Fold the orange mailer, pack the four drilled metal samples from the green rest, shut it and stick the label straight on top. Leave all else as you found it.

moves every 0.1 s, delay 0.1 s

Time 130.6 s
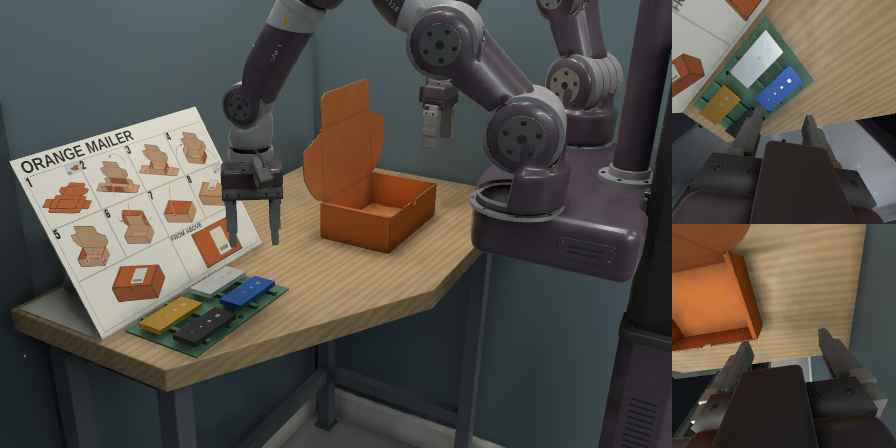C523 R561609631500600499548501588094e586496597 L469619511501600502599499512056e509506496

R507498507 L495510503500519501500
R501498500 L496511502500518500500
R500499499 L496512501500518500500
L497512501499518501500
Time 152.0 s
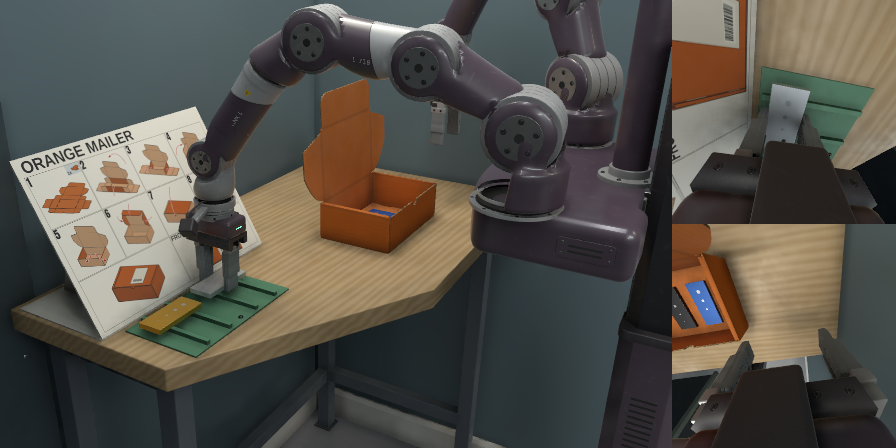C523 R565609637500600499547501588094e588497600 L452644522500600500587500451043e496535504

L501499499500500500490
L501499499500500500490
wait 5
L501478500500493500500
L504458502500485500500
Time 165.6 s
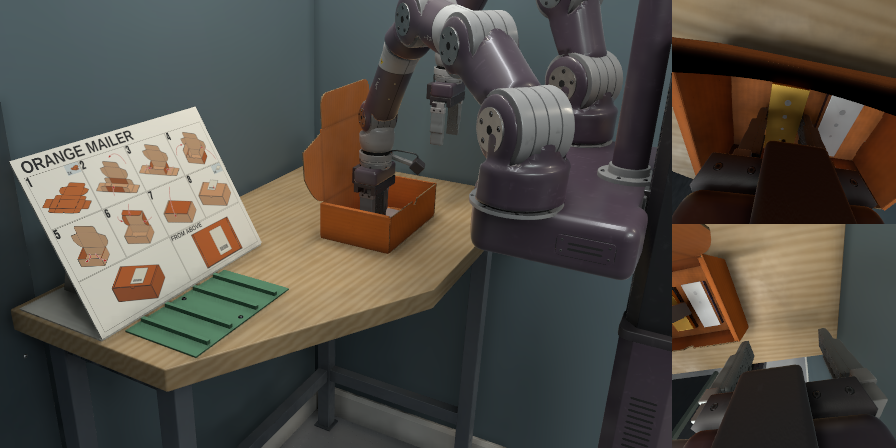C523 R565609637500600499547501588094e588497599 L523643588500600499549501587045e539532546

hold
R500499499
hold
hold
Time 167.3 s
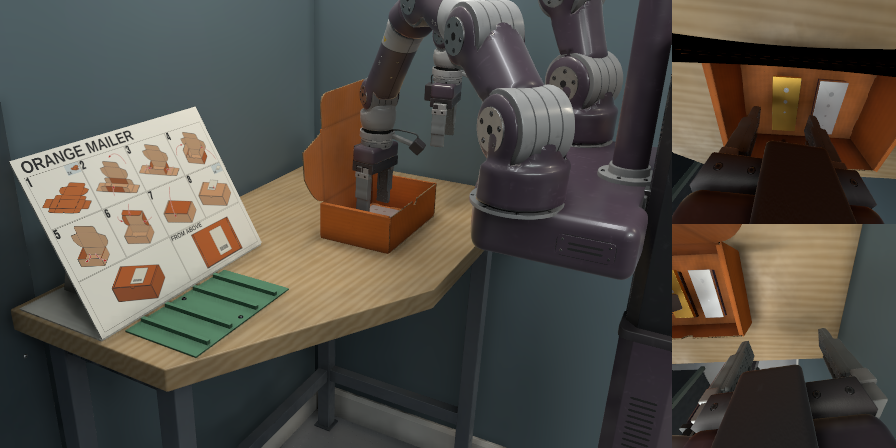C523 R562608632499600501533499594094e587496596 L522629587498600500561501579064e541521541

R491497481501482501500 L486472459499517502504
R491497480502483501500 L483481450499516501500
R491497480502483501500 L480485447499516501505
R492496480501483501500 L476488447499516501500
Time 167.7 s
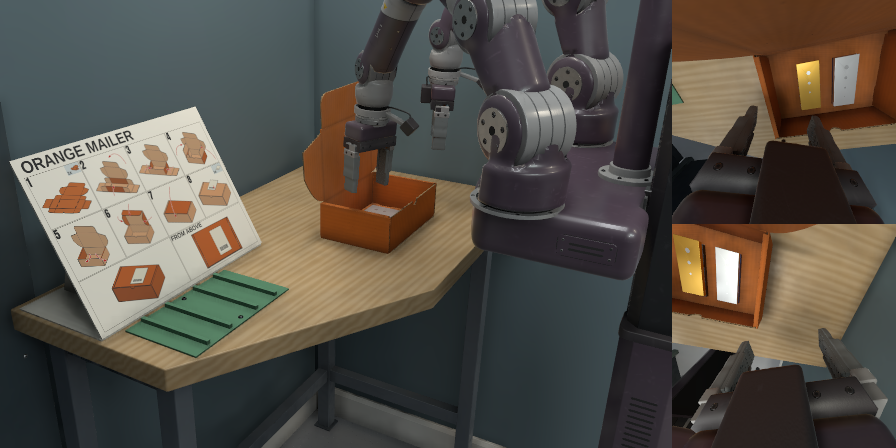C523 R559607624498600503507498600094e587494591 L517616572496600501578502562072e540507529

R492497480501482501500 L472490449499516502504
R491497480501482501500 L469492450498516502500
R491497480501483501500 L468492450498516502504
R492497481501483501500 L468492450499515502500
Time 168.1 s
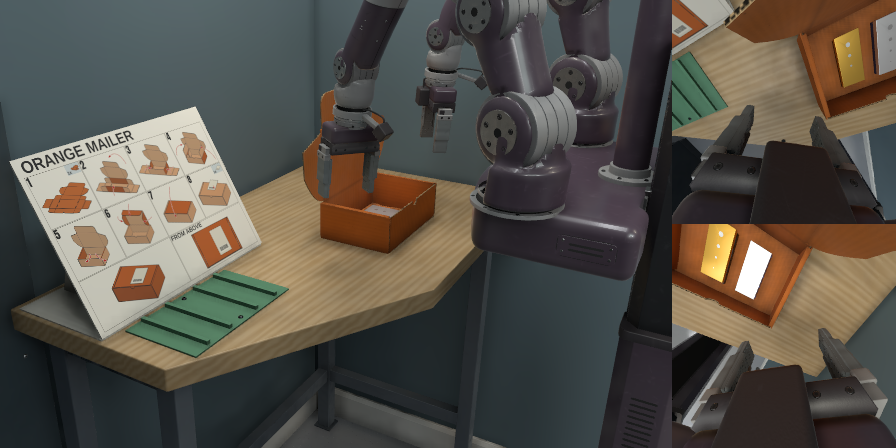C523 R555606616496600504481495598094e586492586 L506612552495600503590504543081e536499516

R492497481501483501500 L468492450499515502504
R492496480501483501500 L469493450499516502500
R492496482501484501500 L468493451498516502504
R495498488501489501500 L468492451498515502500
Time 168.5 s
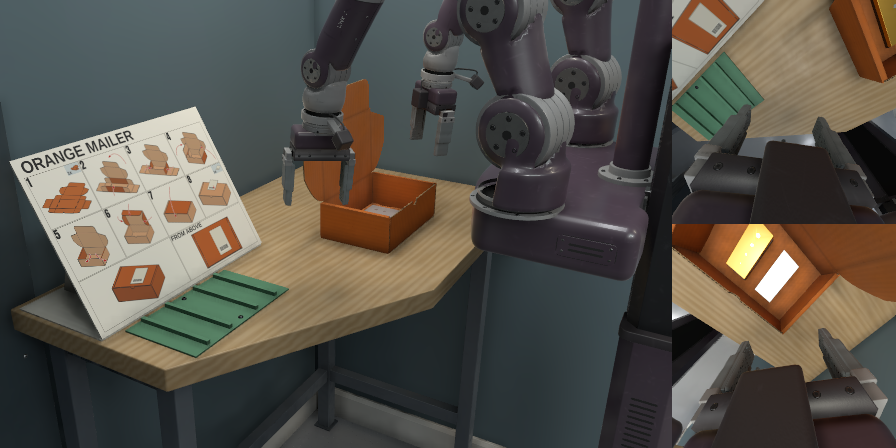C523 R552606610494600504461494592094e586491581 L494609534494600504597505524089e531496504

L471492454499514502500
L482495470499509501500
L493498487499504501500
hold
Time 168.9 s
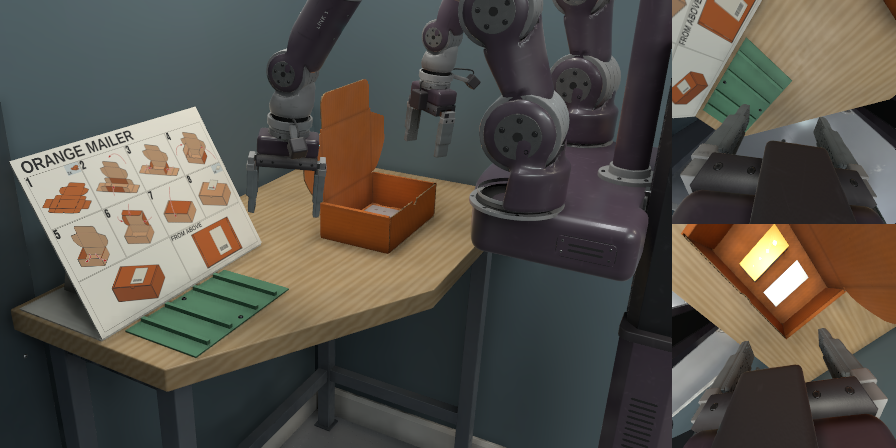C523 R550605605492600505449492586094e586490580 L481606515493600505600507502093e527495494

L501499500
hold
hold
hold
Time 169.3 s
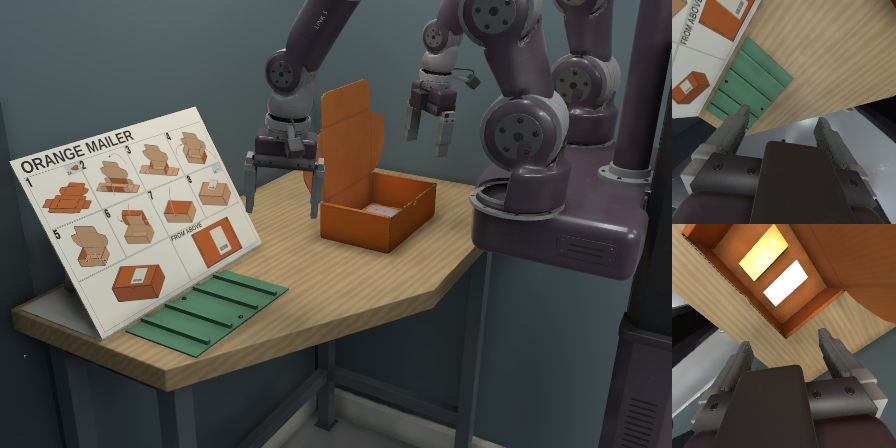C523 R550605606492600505449492586094e586490580 L481606514492600505600508501093e527495494

L501500500
hold
L501499500
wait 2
B498497500
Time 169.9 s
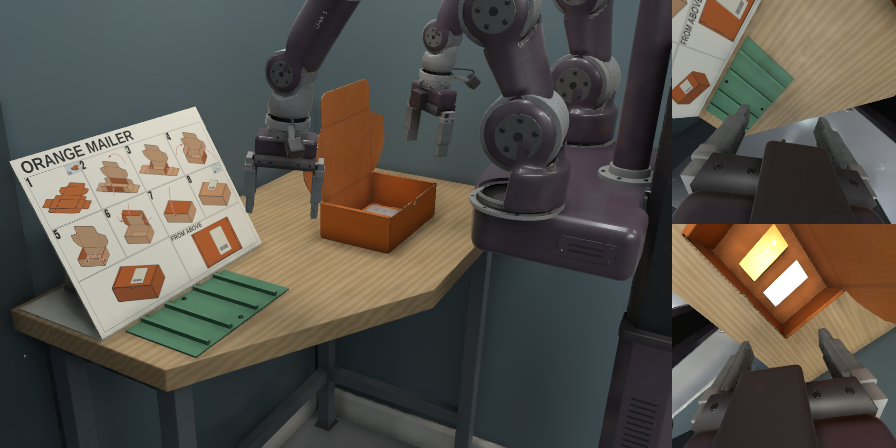C523 R550605606492600505449492586094e586490580 L481606515492600505600508501093e527495494

B492488500
B483476500
B475465500
B469456500
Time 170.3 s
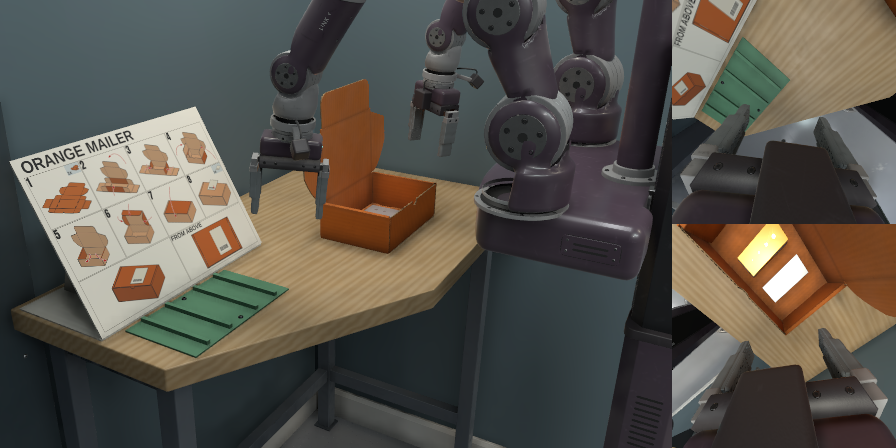C523 R553605607493600505449492586094e592490582 L485607516493600505600507502093e532495497

B466451500
B466451500
B468454500
B473461500
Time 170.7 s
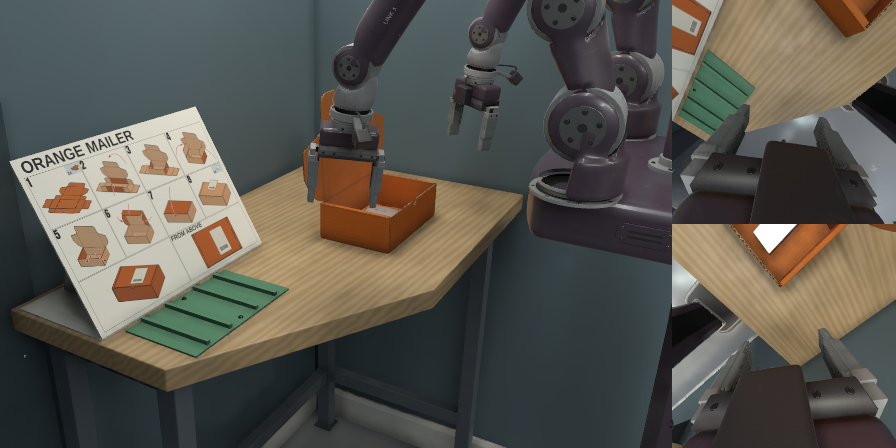C523 R574605617492600505449492586094e613490592 L505606526492600505600508501093e553495507

B480471500
B489484500
hold
hold
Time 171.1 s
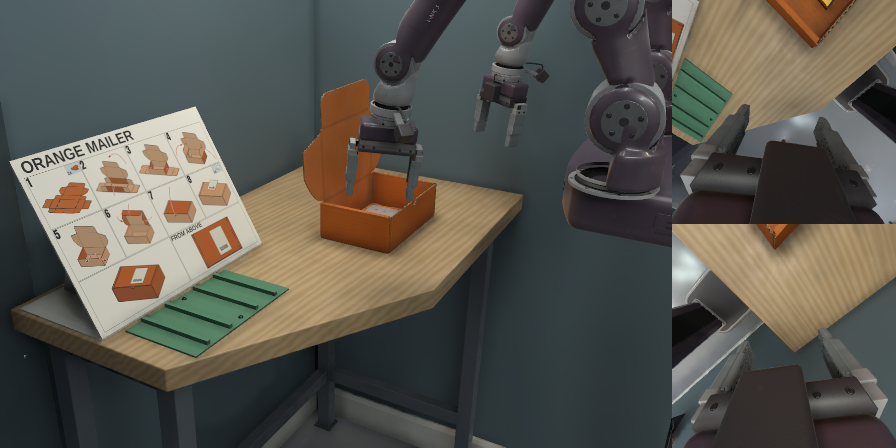C523 R591605626492600504449492586094e626490599 L522606534491600504600509501093e567495514

hold
hold
hold
hold
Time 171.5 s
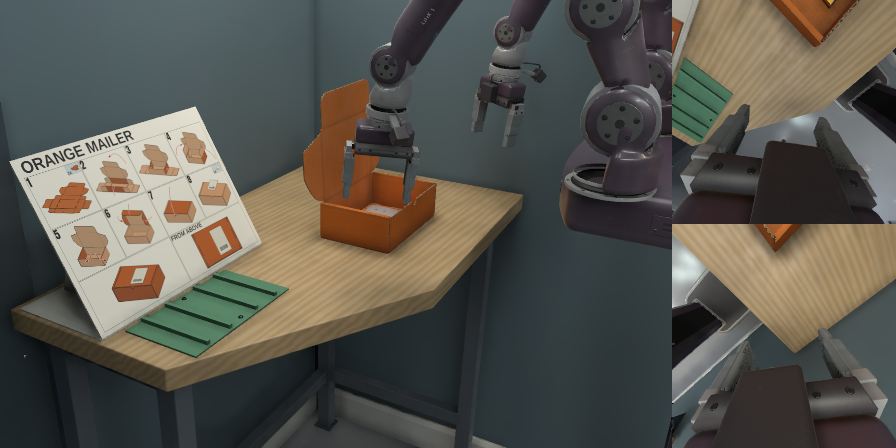C523 R589605625493600505449492586094e626490599 L520607534492600505600508501093e567495514

hold
hold
R480499510504495499500 L482499510497507503500
R462498521507489499500 L466497521494513507500
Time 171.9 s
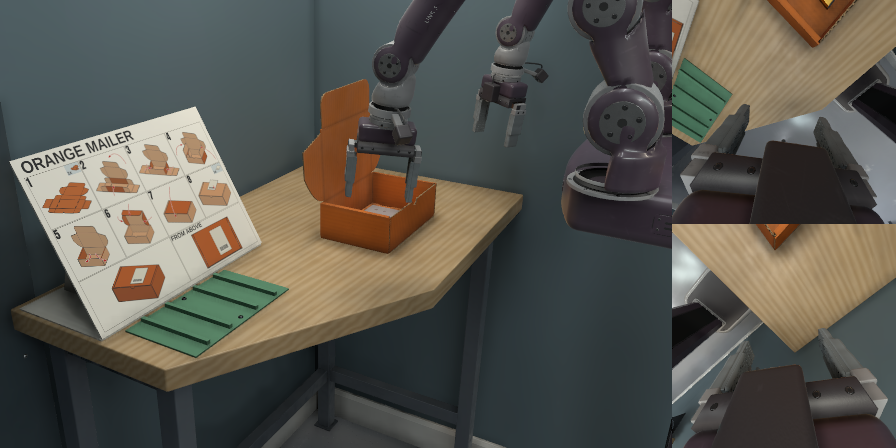C523 R590605625492600505449492586094e626490599 L521606534492600505600508501093e567495514

R452499526508487499500 L457497527493516508500
R452499526508487499500 L457497527493516509500
R452498526509487499500 L457496526493516509500
R453498525510487500500 L458496525494516509500
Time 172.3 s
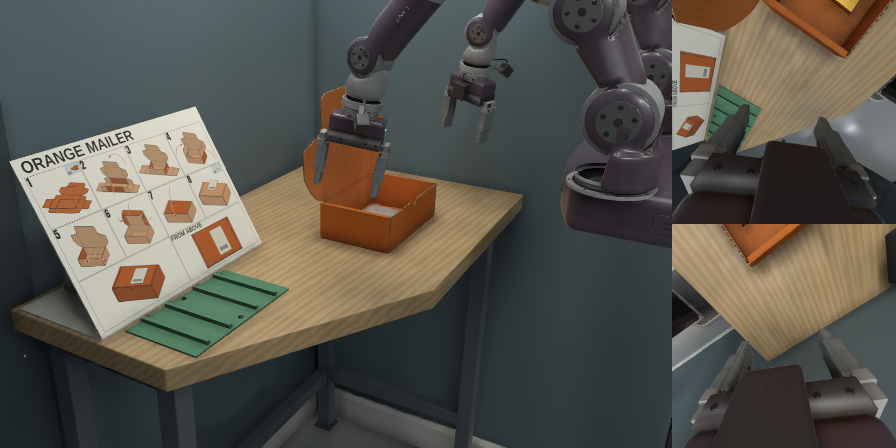C523 R574605634493599512437486577094e616496602 L507606542484599499597515483093e560501521

R452498525510487500500 L458495525494517509500
R452498526509486499500 L461496524494516509500
R452498527509486499500 L475497516496510507500
R455498525509488500500 L490498506
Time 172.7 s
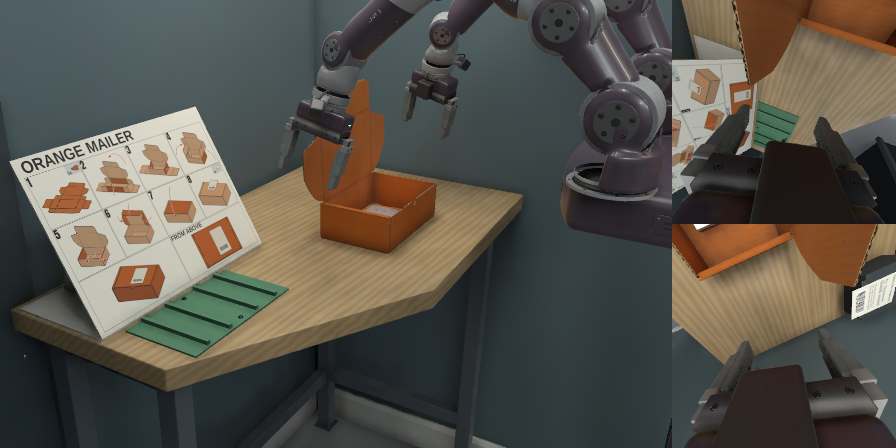C523 R552605646491597524422478559094e604504606 L488605554471596495587524456093e554510528

R472498514506492501500
R490498504 L502498499
R500498500
L502499500500500500500
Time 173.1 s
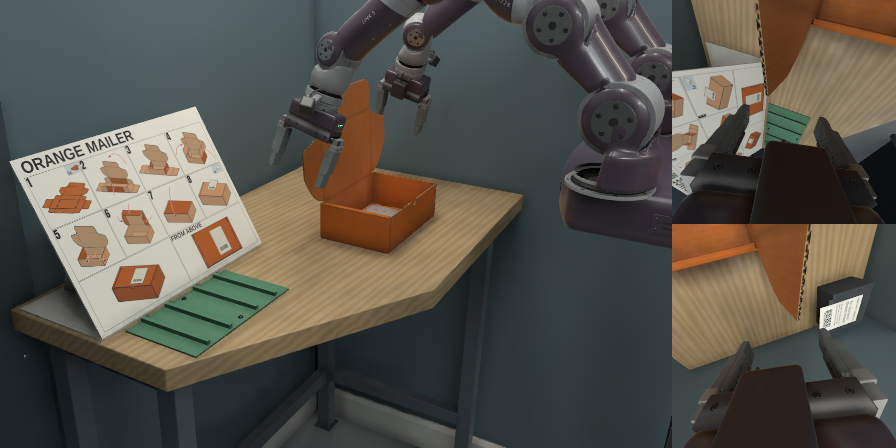C523 R539604653489595530416475547094e598511608 L485605556468595494584526453093e553511529

hold
L500500500
hold
hold
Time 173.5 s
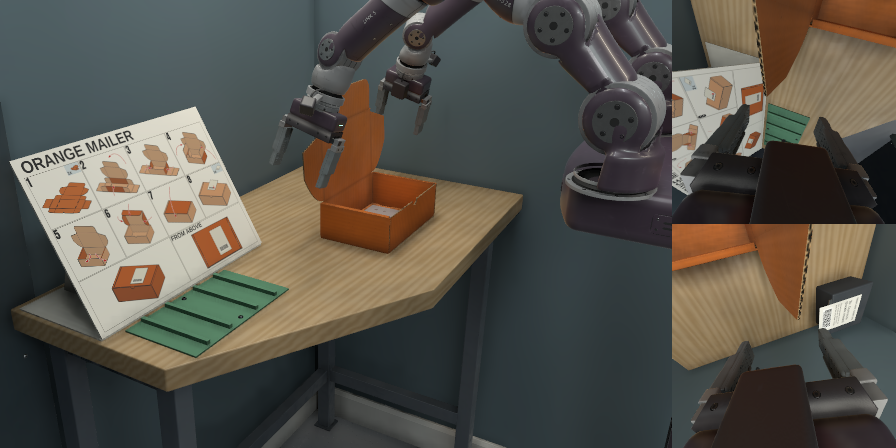C523 R539605653488595530416474547094e598511608 L485605556468595494584526453093e553511529

R502498500
hold
hold
hold
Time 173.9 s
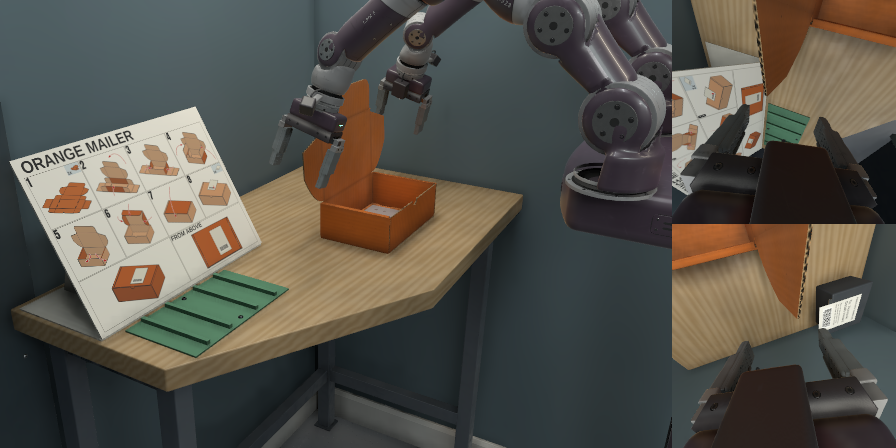C523 R539604653488595530416474547094e598511608 L485605556468595494584526453093e553511529

R492500492 L502500510
R484501483 L505500521
R482501478 L509500526
R486500477500500500463 L512500524500500500463
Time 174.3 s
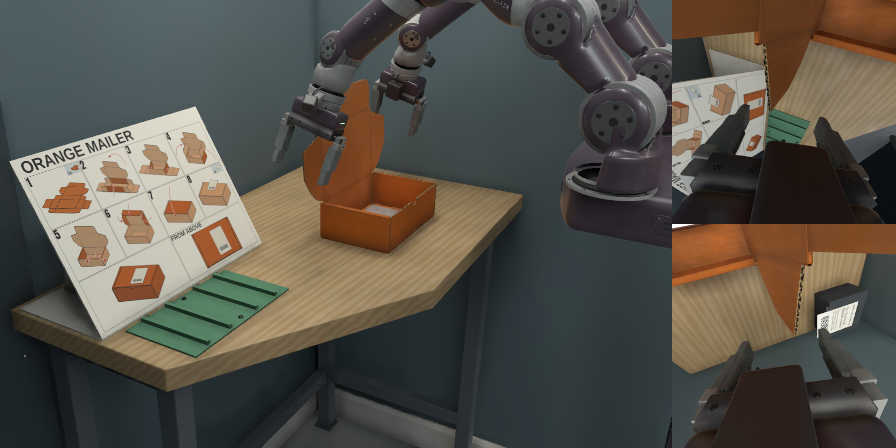C523 R535605648488595530416474547094e596512607 L486605561468595494584526453093e553512531

R496498481499500498500 L513499513499500499500
R505497487498500497460 L513497502498500497460
R508497491498500496461 L512497497498500496463
R508498493498500496500 L510498497498500496500
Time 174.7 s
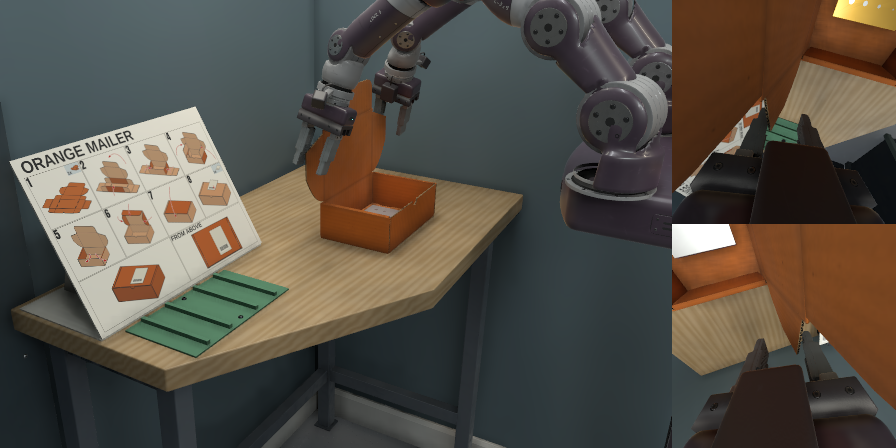C523 R533604642491595529415477548036e594513603 L491605566471595492585522453029e555513535

R505499496 L506499498499500497500
hold
hold
R502499499500500500480 L502499499500500500480
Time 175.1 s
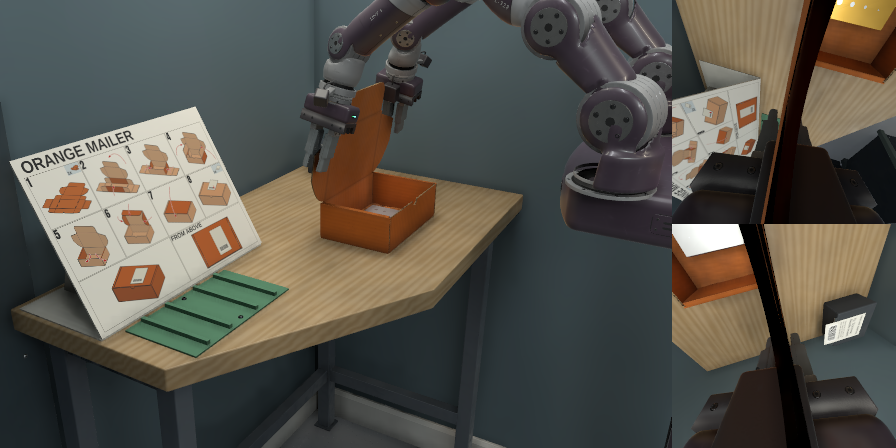C523 R535604641494596528414481548020e594512602 L493605566474596491586519452019e556512535

hold
hold
hold
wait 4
R504499497498507501500 L505499498501493500500
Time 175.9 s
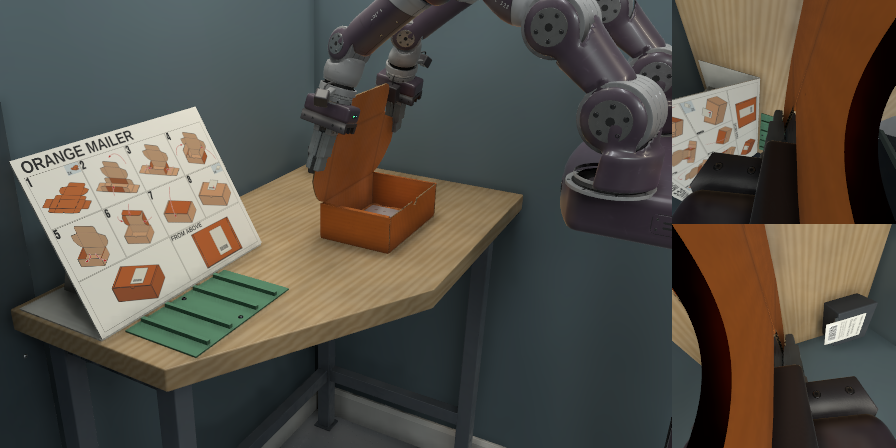C523 R535604640494596528414481548006e594512602 L493605565474596491586519452006e556512535

R507500495497515502500 L509500496503485499500
R509501493497519502500 L511501496503481498500
R510501492497519502500 L511501496503481498500
R509501491497518501500 L512501497503482498500
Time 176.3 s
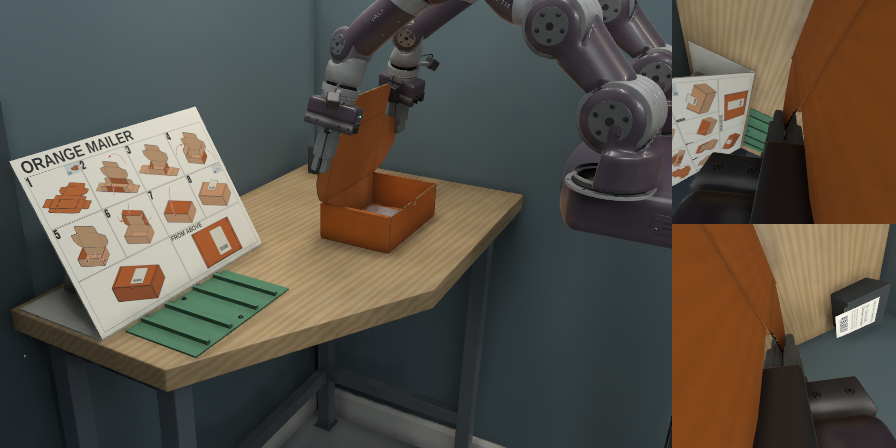C523 R537605639497597525427481565006e594512602 L496605564478597489594519471006e556512535

R508501490496518501500 L513501498503482498500
R507501490496519502500 L513501499503481498500
R507501489496519502500 L513501500503481498500
R506501489496518502500 L512501501503482498500
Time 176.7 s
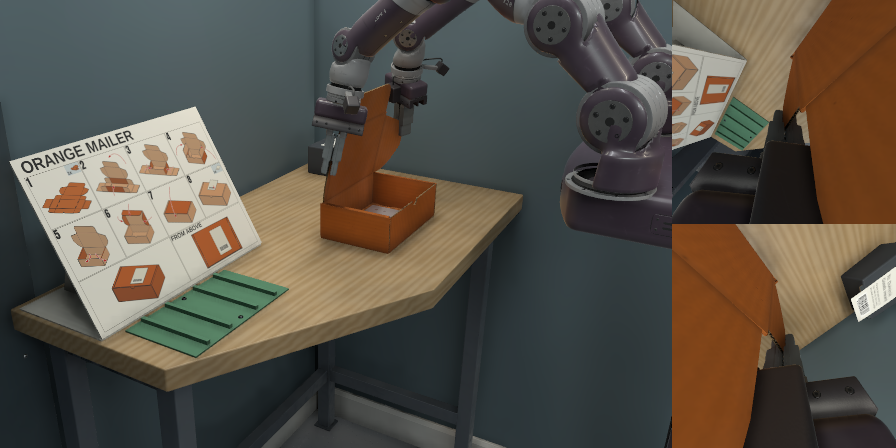C523 R541606636501598521448483583006e595511602 L500606563483598488598517498006e557511535

R505500489497518501500 L512500502503482498500
R504500488497518501500 L512500503503481498500
R503500488496518502500 L513501503503481498500
R503501488496518502500 L512501504503482498500
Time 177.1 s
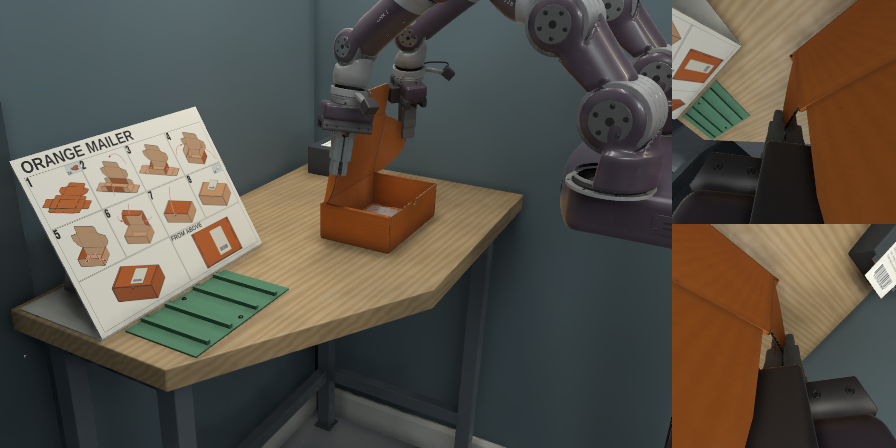C523 R542606632503599517469485594006e595511601 L504606564488599489596514522006e557511535

R502500488497518502500 L512501505503482498500
R502501488497518502500 L511501505503482498500
R501501488497518502500 L511501506504482498500
R501501488496518502500 L511501506504482499500
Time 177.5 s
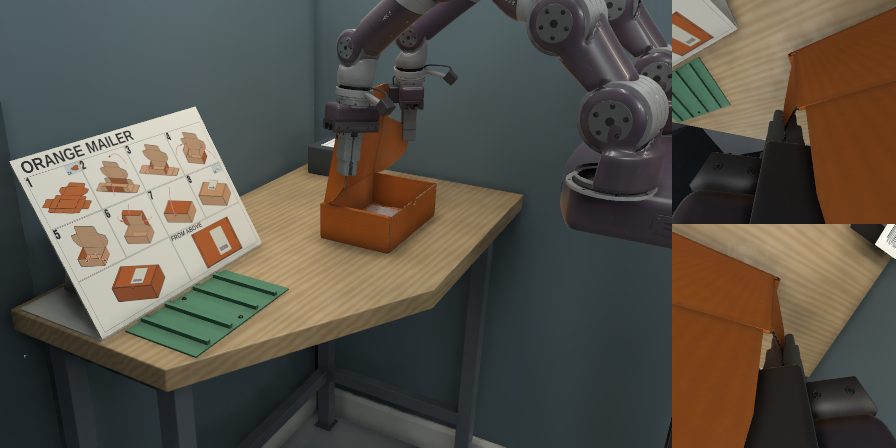C523 R543607627504599511499489599006e595511601 L508607565494599492586510551006e558510535

R500501488496518503500 L510501506504482499500
R500501488497518503500 L510501507504482499500
R499501488497519503500 L510501507504482499500
R499501488497518503500 L509502508505482499500
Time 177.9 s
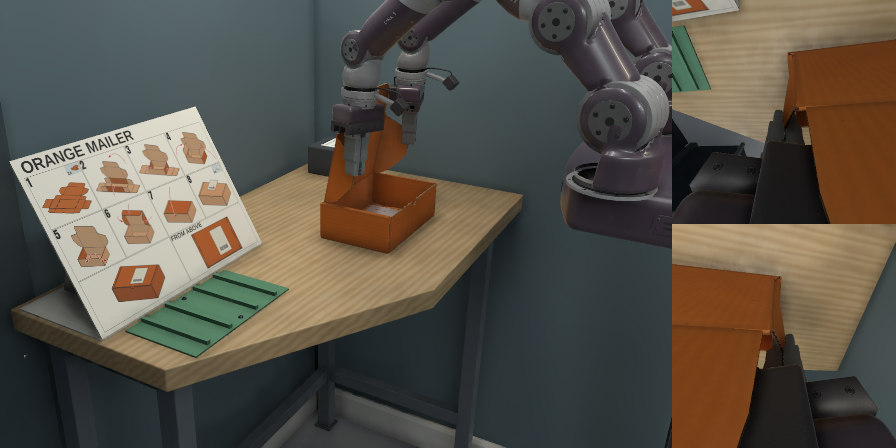C523 R543607622502600505526494597006e595510600 L512608568496600496569506572006e559510535

R499502489497517504500 L509502508505482500500
R500503490498515505500 L509503507506484501500
R501505490500513507500 L509505504506488504500
R505509492504507510500 L509509500508493509500
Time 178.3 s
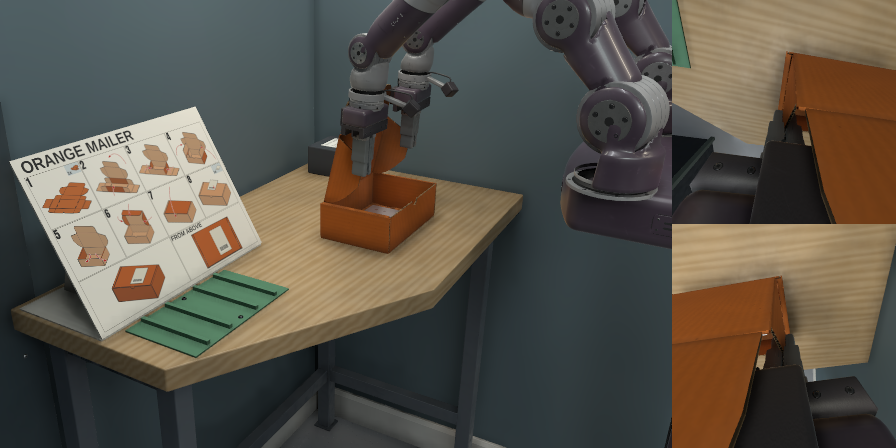C523 R542608618495600503548500588006e597509599 L515609571495600503549500587006e560509535

R509513494507502513500 L510513496509498513500
R510515496509500515500 L509515494508500516500
R508515496508500515500 L508515496508500515500
R505509495504500509500 L506510499506500509500
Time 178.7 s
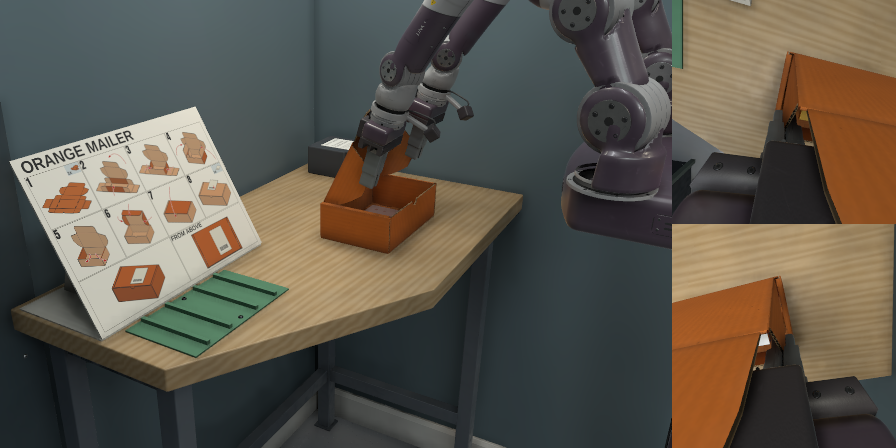C523 R545614616475596514552501586006e601505595 L519614569475596514546499589006e566505532

L504504501
hold
hold
hold
R500500500500500499514
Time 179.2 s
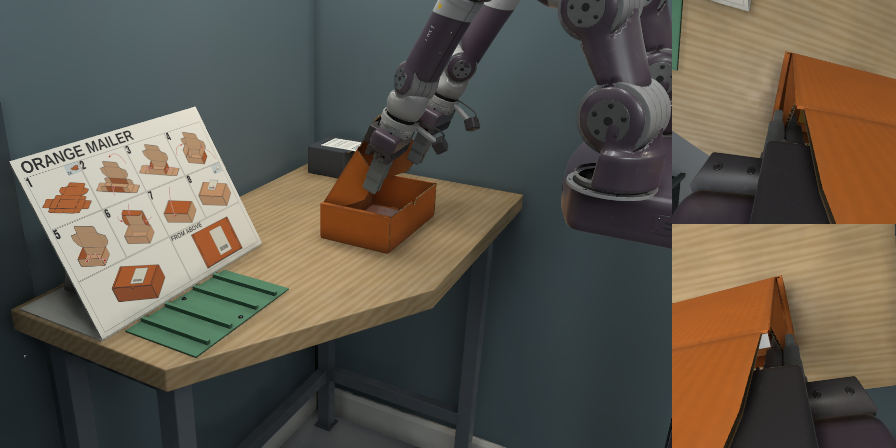C523 R546616615469594516552502585006e603505594 L520616570470594518546498589006e568505532

hold
hold
hold
R503495499
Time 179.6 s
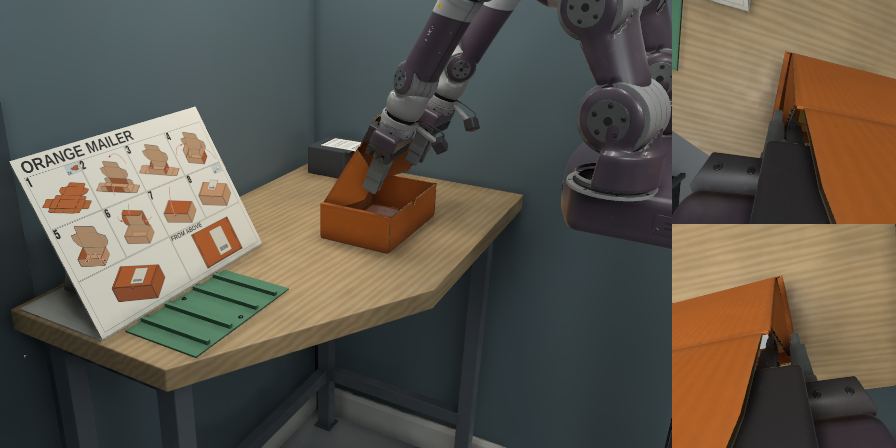C523 R546616615469594516552502586020e603505594 L520616570470594518546498589006e568505532

R508480498
R512468500501497499508
R513470504504488497500
R513479509506480495509
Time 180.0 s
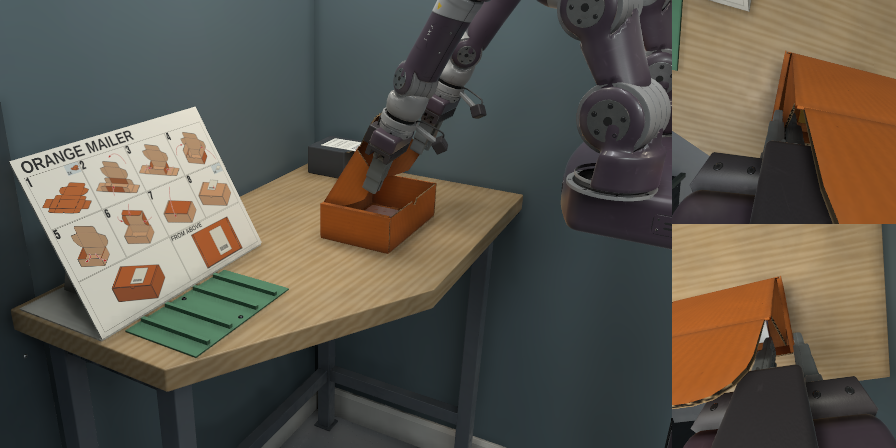C523 R549607615470594516549500587028e608500593 L520616569470594518546498589006e568505532

R513485513507476494500
R514486515507476494510
R513486514507476494500
R511486512507475493510
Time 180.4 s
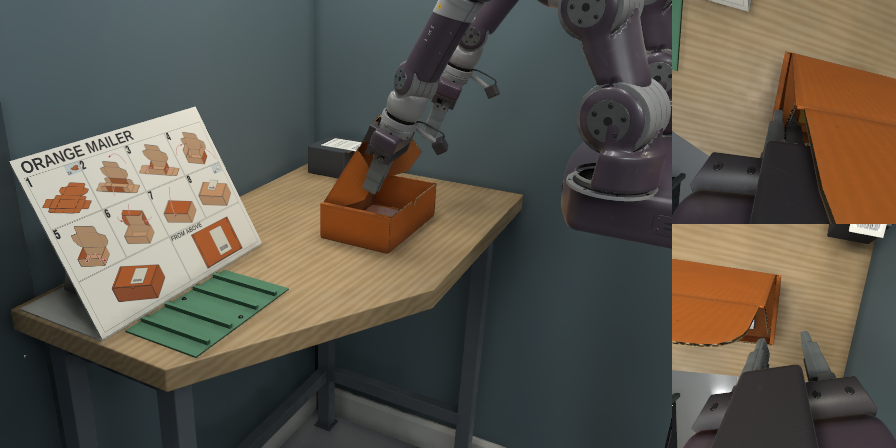C523 R554601621471595515516489598047e614495594 L520616569470594518546498589006e568505531

R506486508507475493500
R502486504506475494510
R499486501504475494500
R497486498504475493511
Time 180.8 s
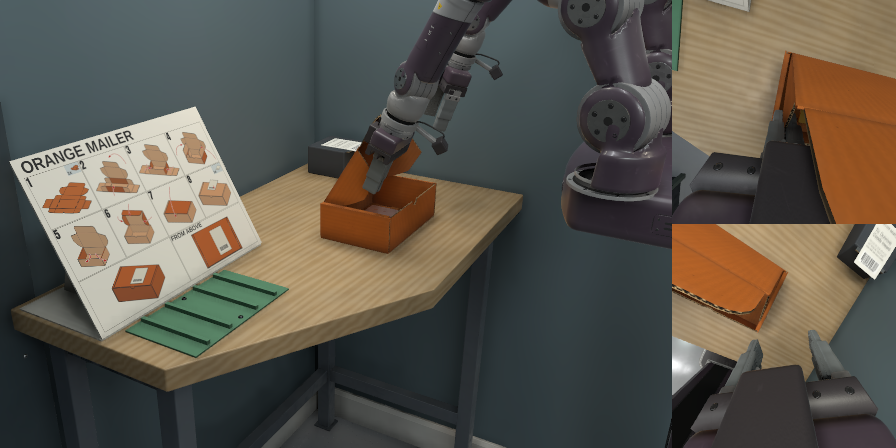C523 R556595624474596514479481596067e617492595 L520616569470594518546498589006e568505532

R495486496504475492500
R494486495504475493511
R493487494503475493500
R493488492503475493505
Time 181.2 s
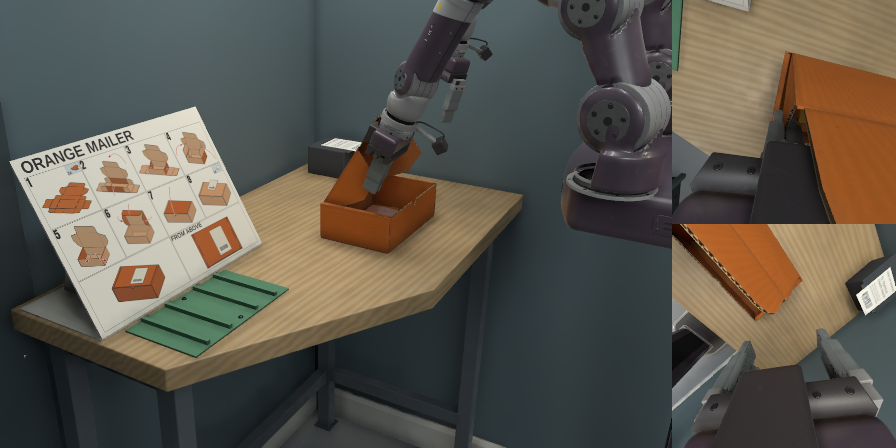C523 R553589622480597510444480580089e617492595 L520616569470594518546498589006e568505531

R491490488503478494500
R489493482503481496500
R485497472503483498500
R485501464502486499500
